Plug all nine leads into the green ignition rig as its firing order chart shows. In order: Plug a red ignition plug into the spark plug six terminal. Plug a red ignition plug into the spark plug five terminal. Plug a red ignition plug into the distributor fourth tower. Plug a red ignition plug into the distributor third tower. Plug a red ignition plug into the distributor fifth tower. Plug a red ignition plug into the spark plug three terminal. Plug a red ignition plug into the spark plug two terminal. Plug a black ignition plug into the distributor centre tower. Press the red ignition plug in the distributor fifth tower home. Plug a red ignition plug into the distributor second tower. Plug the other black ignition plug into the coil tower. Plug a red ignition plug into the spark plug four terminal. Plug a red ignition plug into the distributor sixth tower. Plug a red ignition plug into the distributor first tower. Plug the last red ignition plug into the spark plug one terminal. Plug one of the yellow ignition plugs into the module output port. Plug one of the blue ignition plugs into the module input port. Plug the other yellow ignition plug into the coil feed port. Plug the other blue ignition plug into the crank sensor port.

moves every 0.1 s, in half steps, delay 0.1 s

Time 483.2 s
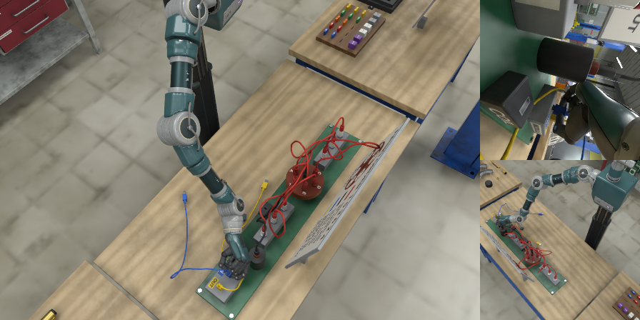C558 R473829348447547430578495438006t515532606i518561608m506546562r490543556l478541551e444738428

R510514506499500516500
R510514506499500514500
R510516506
hold
hold
R512516507495502518500
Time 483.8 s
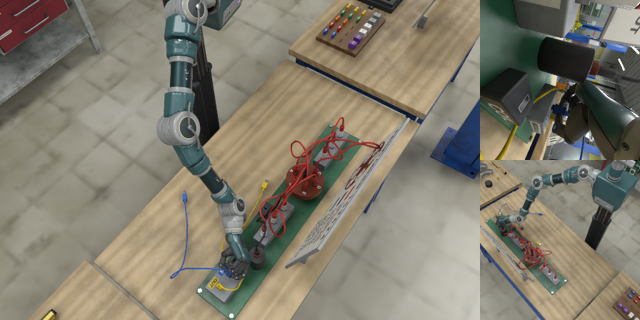C558 R473829348446547430579498438006t516532606i519561608m506546562r490543556l478541551e444737428

R516516509493502522500
R518518509493502520500
R518520509495502518500
hold
hold
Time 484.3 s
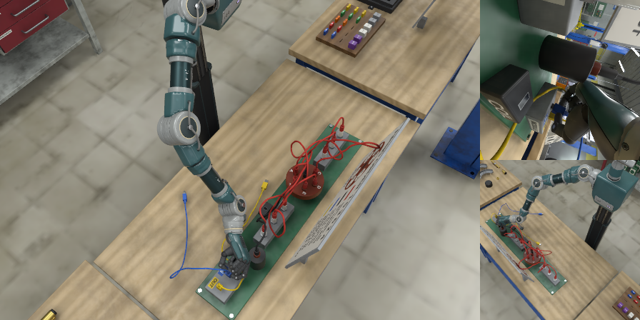C558 R473828348444544430579500438006t518532606i519560608m506546562r490543556l478541551e445738428

R508510508500502504500
R500500506506500494500
R500494506506502500500
R502490504504500510500
R504490504502500510500
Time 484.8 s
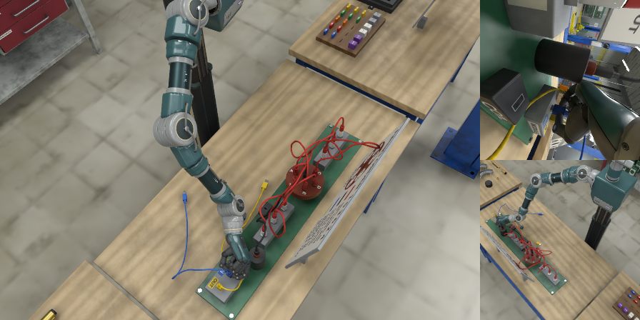C558 R474829348446550432580503439006t516532606i519560609m506546562r490543556l478541551e442734426

hold
hold
hold
R500496504
R500496504500500498500
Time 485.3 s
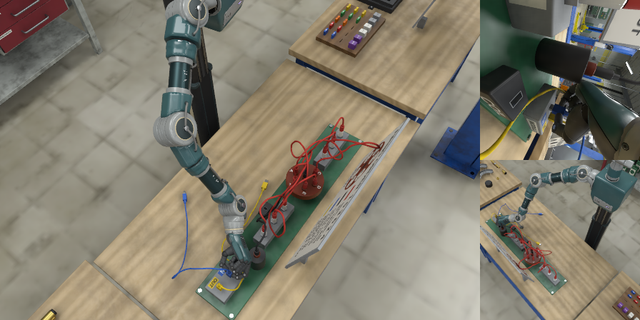C558 R474828348445549432579505439006t518532607i519560609m506546562r490543556l478541551e442734426

R498498504510498490500e494488494
R496498504517496479500
R496502504519494477500t502515491i503483489r500500499
R498506506515494477500t502514493i503485491
R500512508509496482500t502511494i502487492
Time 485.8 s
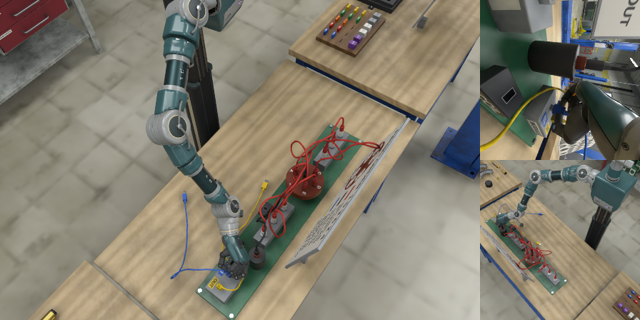C558 R473828348454562437581500442006t517532607i518560609m506546562r490543556l478541551e438730425

R502514508503498488500t502513493i503485491
R502518508500500492500t503514492i504484490
R500518508498500496500t503516491i503482488
Rt503518491i502480488
R498512504500498500500t503518490
